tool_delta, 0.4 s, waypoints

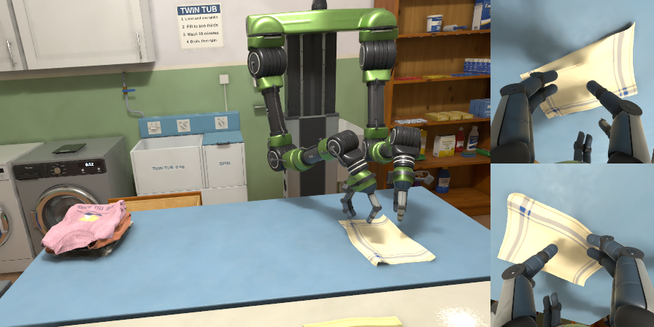R 332 516 997, 0 100 0, -67 0 75, 43, tips 0 -31 145, 12 29 146, -12 30 146. L 462 516 1008, 0 100 0, -37 0 -93, 43, tips 0 31 145, 12 -30 146, -12 -30 146. Base. Camera 1458, -2 31 95, 100 6 0

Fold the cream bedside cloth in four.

R499499507500500500501t500499500i500501500m500500500 L501499508500500500501t500501500i500500500m500499500 B500500500
